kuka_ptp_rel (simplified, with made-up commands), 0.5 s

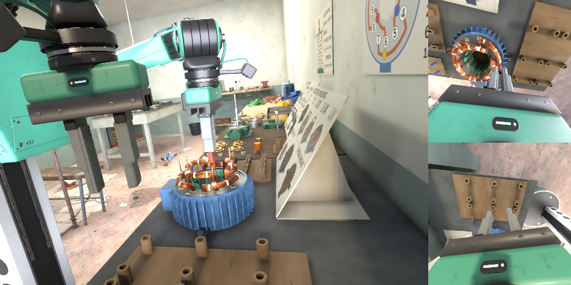R joints 104 60 -101 105 -83 89 -61, 568 -343 1033, 1 0 -100, -96 -26 -1, 32. L joints 101 3 -104 74 105 -82 68, 613 -84 996, -3 1 -100, -1 -100 -1, 7. Torso joints 635. Base. Camera 749 -570 1122, -25 94 -23, 97 22 -13

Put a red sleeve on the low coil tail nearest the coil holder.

L: PTP_REL {A1 -0.29, A2 0.12, A3 -0.12, A4 0.08, A5 -0.26, A6 0.21, A7 -0.02}
L: GRIP(0.0)
